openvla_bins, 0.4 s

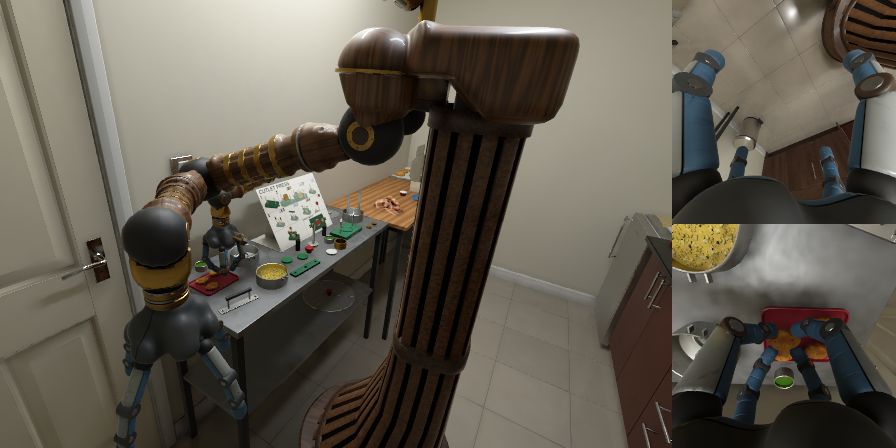R -419 164 1253, -6 91 40, -97 4 -26, 33, tips 0 -26 178, 26 0 179, 0 27 178, -27 0 179. L -259 275 562, -6 92 40, 32 -36 88, 195, tips 0 110 179, 110 0 179, 0 -110 179, -110 0 179. Base. Camera 731, 6 -92 -40

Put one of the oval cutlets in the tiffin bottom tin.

128 122 125 128 128 128 39 128 128 128 128 128 128 128 128 128 128 128 128 128 128 128 128 128 128 255 128 128 128 128 128 128 128 128 128 128 128 128 128 128 128
